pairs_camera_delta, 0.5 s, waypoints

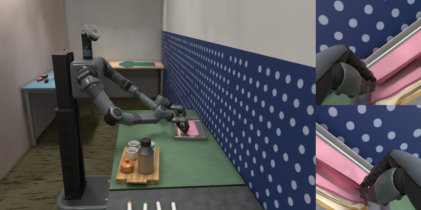R 188 176 1716, 37 89 28, 93 -35 -12, 0, tips 17 37 124, 24 50 125, 6 46 124, -14 43 56. L 191 105 1938, 37 89 28, -93 35 13, 0, tips 15 -41 124, 24 -51 125, 6 -51 124, -14 -43 56. Base. Camera 736, 2 -95 -31

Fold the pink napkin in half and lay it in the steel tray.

R: position x=-8 y=+0 z=-3 grip=+23 thumb thumb_x=+0 thumb_y=-13 thumb_z=+0 index index_x=+1 index_y=+15 index_z=+0 middle middle_x=+0 middle_y=+25 middle_z=+2 ring ring_x=+0 ring_y=-3 ring_z=+7 | L: position x=-8 y=-2 z=+3 grip=+25 thumb thumb_x=+2 thumb_y=+18 thumb_z=+0 index index_x=+2 index_y=-18 index_z=+0 middle middle_x=+0 middle_y=-19 middle_z=+0 ring ring_x=+0 ring_y=+1 ring_z=+7
